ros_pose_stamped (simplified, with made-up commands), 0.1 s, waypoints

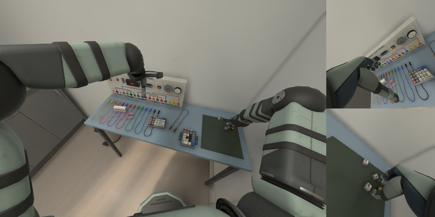R 501 -520 50, 1 0 -100, 74 -68 1, 15, tips 12 20 105, 12 58 105, 5 37 62, -8 34 55. L 571 26 360, 0 0 -100, -100 0 0, 81, tips 13 10 103, 18 -89 104, 3 -89 105, -11 -90 102. Base. Camera 134 -12 684, 67 -9 -73, -13 -99 0
right_pose: {position: {x: 0.5006, y: -0.5196, z: 0.0504}, orientation: {x: 0.915, y: 0.403, z: 0.004, w: 0.001}}
right_gripper: {position: 0.0150}
right_thumb: {thumb_x: 0.0124, thumb_y: 0.0198, thumb_z: 0.1049}
right_index: {index_x: 0.0124, index_y: 0.0582, index_z: 0.1053}
right_middle: {middle_x: 0.0051, middle_y: 0.0366, middle_z: 0.0621}
right_ring: {ring_x: -0.0081, ring_y: 0.0338, ring_z: 0.0550}
left_pose: {position: {x: 0.5711, y: 0.0258, z: 0.3604}, orientation: {x: -0.707, y: 0.707, z: 0.001, w: 0.000}}
left_gripper: {position: 0.0806}
left_thumb: {thumb_x: 0.0126, thumb_y: 0.0103, thumb_z: 0.1033}
left_index: {index_x: 0.0178, index_y: -0.0890, index_z: 0.1043}
left_middle: {middle_x: 0.0034, middle_y: -0.0895, middle_z: 0.1053}
left_ring: {ring_x: -0.0106, ring_y: -0.0901, ring_z: 0.1021}
base: {forward: 0.0000, left: 0.0000, turn_left: 0.000}

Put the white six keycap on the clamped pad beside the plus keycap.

right_pose: {position: {x: 0.5018, y: -0.5186, z: 0.0421}, orientation: {x: 0.915, y: 0.403, z: 0.004, w: 0.001}}
right_gripper: {position: 0.0152}
right_thumb: {thumb_x: 0.0124, thumb_y: 0.0195, thumb_z: 0.1048}
right_index: {index_x: 0.0121, index_y: 0.0587, index_z: 0.1059}
right_middle: {middle_x: 0.0051, middle_y: 0.0368, middle_z: 0.0618}
right_ring: {ring_x: -0.0081, ring_y: 0.0338, ring_z: 0.0551}
left_pose: {position: {x: 0.5710, y: 0.0252, z: 0.3605}, orientation: {x: -0.707, y: 0.707, z: 0.001, w: 0.000}}
base: {forward: 0.0001, left: 0.0001, turn_left: 0.000}
